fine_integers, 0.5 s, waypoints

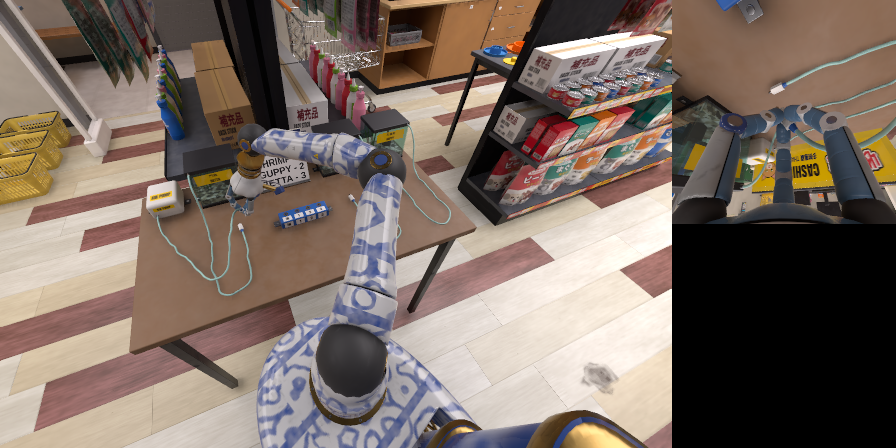R 600 -95 913, 22 26 -94, -25 95 20, 7, tips 0 -9 144, 11 2 144, -13 7 146. Camera -5 97 1517, 46 -45 -77, -70 -72 0
59983,-9490,91343,-3212,28506,3379,698,0,-895,14426,1067,228,14423,-1302,664,14588

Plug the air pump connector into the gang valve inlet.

56908,-19967,90603,2215,28941,9963,0,0,-291,14118,-945,-62,13316,693,-353,13381
